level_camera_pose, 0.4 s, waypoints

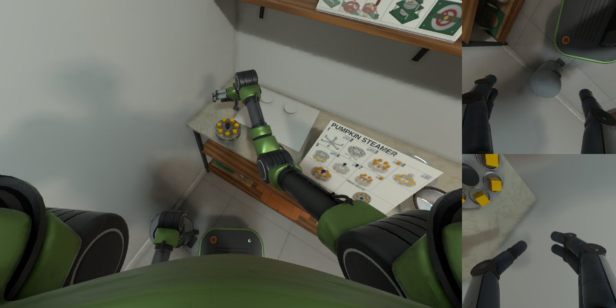R -59 591 658, -74 60 31, -67 -61 -42, 38, tips 0 -28 145, 12 27 147, -12 27 147. L -227 868 79, -8 96 28, 4 28 -96, 126, tips 0 75 145, 12 -74 147, -12 -74 147. Base. Camera 1645, 0 87 50, 100 0 0
R485648414426560531433439458038t500500500i500500500m500500500 L443717270492596528504528404126t500500500i500500500m500500500 B500500500

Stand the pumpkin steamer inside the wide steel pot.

R489659412458591507433474430038
